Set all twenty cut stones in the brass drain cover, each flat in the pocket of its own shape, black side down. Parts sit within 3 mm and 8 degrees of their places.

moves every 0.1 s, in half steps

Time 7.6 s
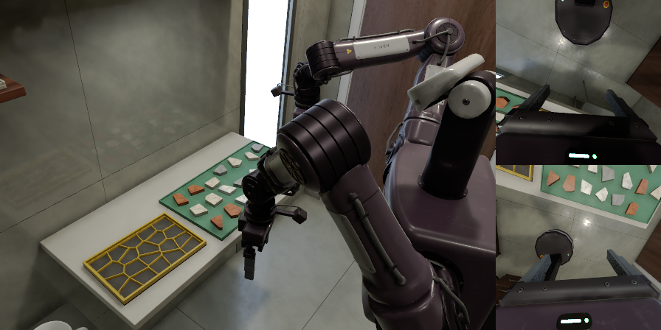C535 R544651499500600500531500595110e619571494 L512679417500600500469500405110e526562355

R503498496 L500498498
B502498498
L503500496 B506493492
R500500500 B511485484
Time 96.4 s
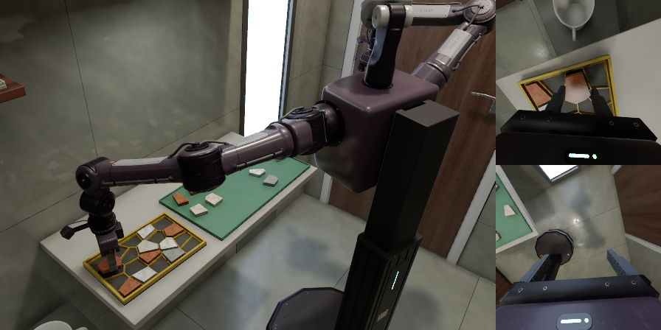C535 R622650615500600500583500556110e679571566 L412717445500600500454500589049e480623429

hold
hold
L502508498
L500520498
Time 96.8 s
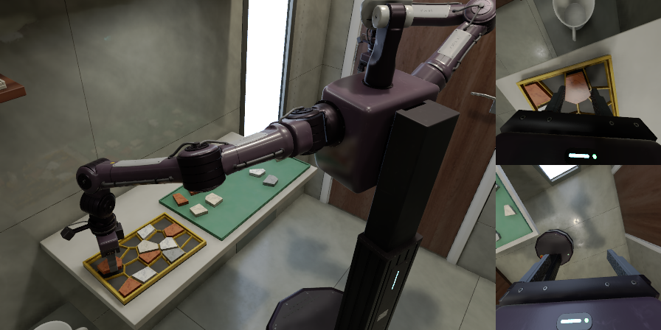C535 R622650615500600500583500556110e679571566 L412718445500600500454500589049e480623429

L502520498
L502516500
L504508501
L502504498500500500510
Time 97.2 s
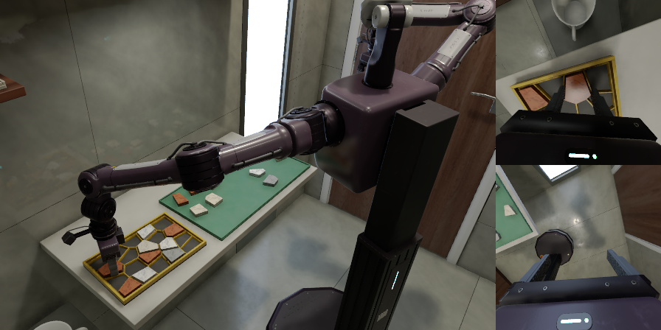C535 R622650615500600500583500556110e679571566 L412722445500600500454500589049e479623430

L502500498500500500509
hold
hold
hold
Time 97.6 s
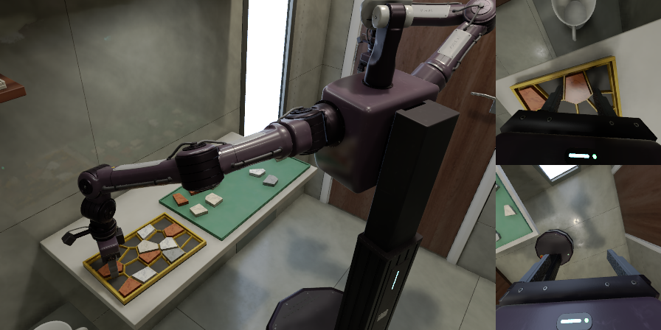C535 R622650615500600500583500556110e679571566 L412722445500600500454500589058e479624430

hold
hold
hold
L502484500
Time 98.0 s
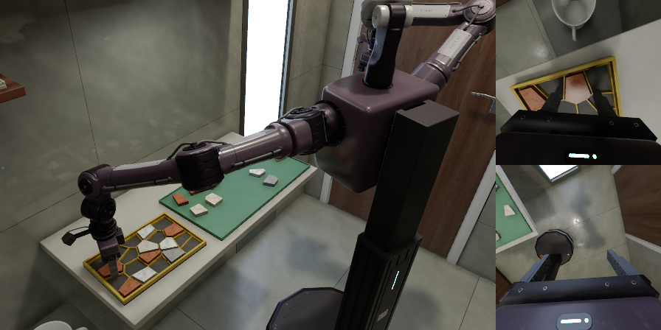C535 R622651615500600500583500556110e679571566 L412722445500600500454500589058e479624430

L504472503500500500503
L510470512
L520474524500504500500
L531480542500506500500
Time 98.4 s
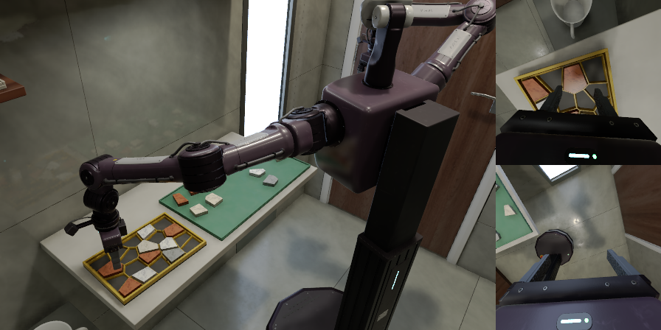C535 R622650615500600500583500556110e679571566 L415716449500600500455500589061e481622428

L542484560500508500500
L553490579500510500500
L561494592500512500500
L567496603500514500500
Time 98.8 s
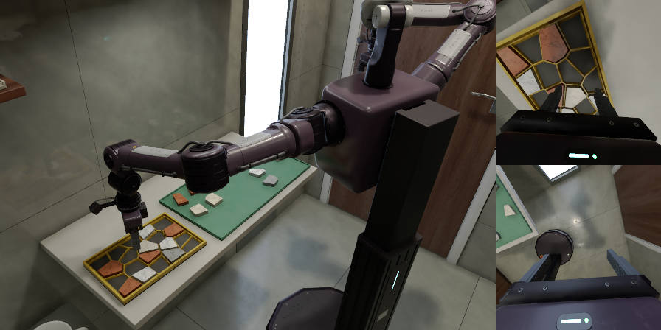C535 R622650615500600500583500556110e679571566 L426714467500600500463500593061e482621426

L570498608500516498500
L572498608500516498500
L572498608502514500500
L572498608502514500500
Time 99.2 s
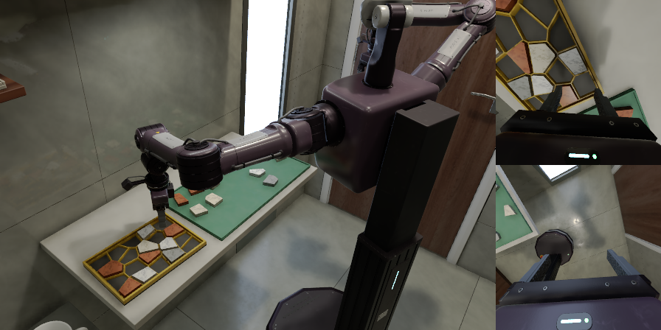C535 R622651615500600500583500556110e679571566 L442714491500600500473500596061e479623430

L572498608500516500500
L572498608500516500500
L570498610500514500500e462520574
L570498608500514498500e464514589
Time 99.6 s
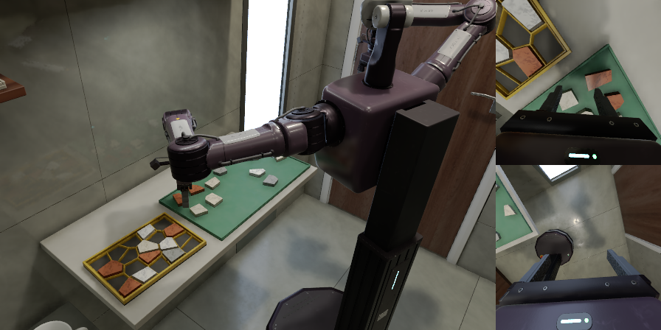C535 R622651615500600500583500556110e679571566 L457714516500600500485500599061e472627444

L570498610500514500500
L574500609500516500500e473502603
L574500609500516498500e480484610
L570496608502514500500e488470622
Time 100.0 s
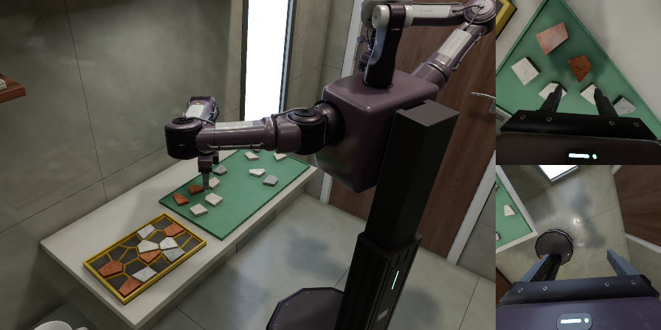C535 R622651615500600500583500556110e679571566 L473714540501600500496500600061e466627467

L570498606500514500500e500460626
L570498608500516500500e513456630
L570498608500516500500e529458633
L570496608502514500500e539474623
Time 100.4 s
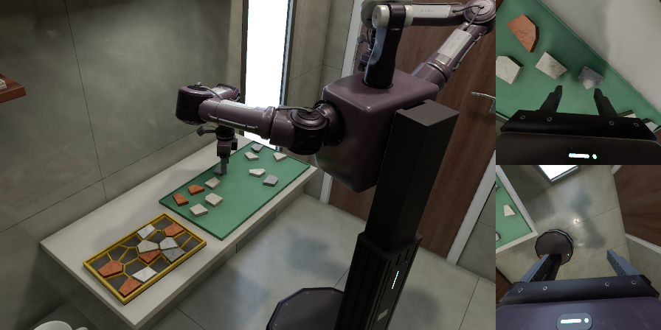C535 R622650616500600500583500556110e680571566 L488714564500600499508501600061e469618495

L568498608502514500500e548494616
L570500606500514500500e561506615
L570500606500516500500
L567502601502516500500
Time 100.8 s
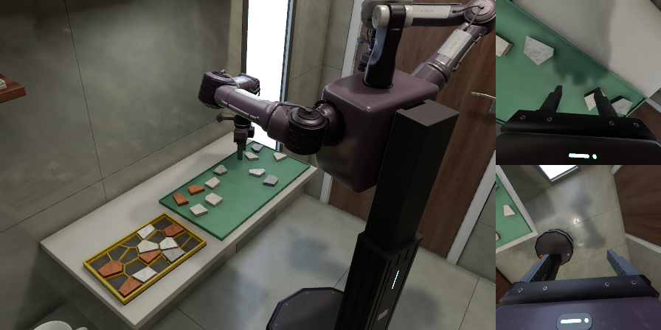C535 R623651616500600500583500557110e680572566 L503715588500600499519501598061e482618520

L562504596502514500500
L554506583502510500500
L545506567502510498500
L532506548502508498500
